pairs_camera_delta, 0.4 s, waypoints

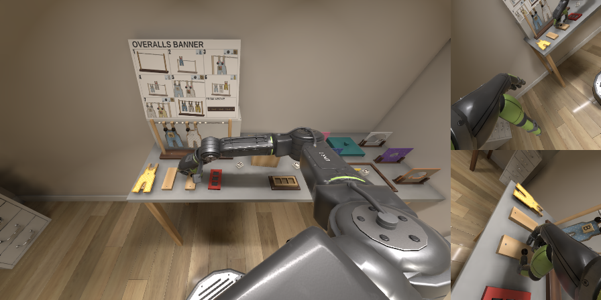R -145 112 656, 4 61 79, -97 -15 17, 14, tips 17 26 106, 17 68 108, 6 43 74, -9 40 66, -21 39 60. L -570 269 185, 0 71 70, -11 70 -71, 96, tips 15 12 123, 21 -106 124, 4 -106 125, -13 -107 122, -28 -104 102. Base. Head -30 44. Camera 562, 0 -72 -69

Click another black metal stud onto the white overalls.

R: position x=+0 y=+1 z=-4 rotation rx=-8.4 ry=-0.4 rz=+3.3 grip=+1 thumb thumb_x=+0 thumb_y=+0 thumb_z=+1 index index_x=+0 index_y=+0 index_z=+0 middle middle_x=+0 middle_y=+0 middle_z=-1 ring ring_x=+0 ring_y=+0 ring_z=-1 little little_x=+0 little_y=+0 little_z=-1 | L: position x=+0 y=+0 z=+0 | base forward=+0 left=+0 turn_left=+0.0
